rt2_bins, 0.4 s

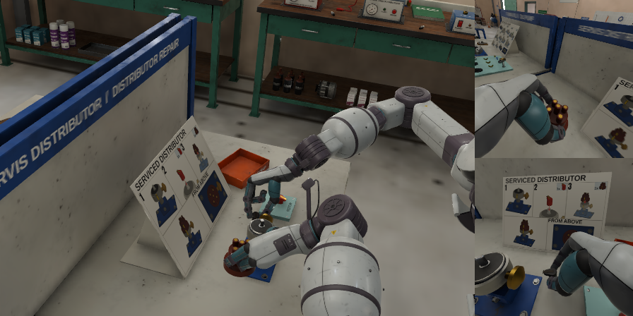R 716 -170 60, 5 53 -84, 100 -8 0, 6, tips 21 38 153, 24 73 154, 9 55 79. L 676 178 207, 57 -35 -74, -52 -86 1, 33, tips 24 -20 153, 24 -90 155, 9 -56 79. Camera 505 1035 1005, 19 -83 -53, -96 -27 8

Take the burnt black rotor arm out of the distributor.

0 128 127 103 127 128 146 255 128 128 128 128 128 128 128 128 128 128 128 128 128 128 128 216 128 128 128 128 128 128 128 128 128
